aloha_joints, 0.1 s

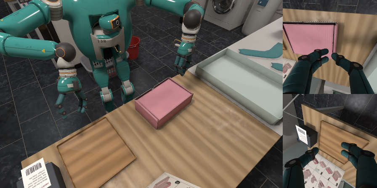R joints 81 68 -66 109 55 -84 -63, 566 -277 951, 49 -23 -84, -46 75 -47, 58, tips 0 -38 146, 12 37 147, -12 37 147. L joints 69 61 -38 96 78 -91 -31, 550 245 964, 21 -15 -97, -24 95 -20, 6, tips 0 12 146, 12 -11 147, -12 -10 147. Torso joints 464. Base. Camera 1019 -164 1480, -61 25 -75, 40 92 -2
[1.200, 1.061, -0.661, 1.672, 1.354, -1.593, -0.540, 0.05, 0.000, 0.012, 0.146, 0.012, -0.011, 0.147, -0.012, -0.010, 0.147, 1.417, 1.180, -1.154, 1.911, 0.963, -1.467, -1.104, 0.46, 0.000, -0.038, 0.146, 0.012, 0.037, 0.147, -0.012, 0.037, 0.147, 0.464, 0.000, 0.000, 0.000]

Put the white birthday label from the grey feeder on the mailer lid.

[1.178, 1.091, -0.641, 1.665, 1.380, -1.595, -0.536, 0.00, 0.000, 0.008, 0.143, 0.012, -0.008, 0.145, -0.012, -0.006, 0.145, 1.404, 1.215, -1.278, 1.912, 0.704, -1.405, -1.323, 0.47, 0.000, -0.039, 0.146, 0.012, 0.037, 0.147, -0.012, 0.037, 0.147, 0.464, 0.000, 0.000, 0.000]
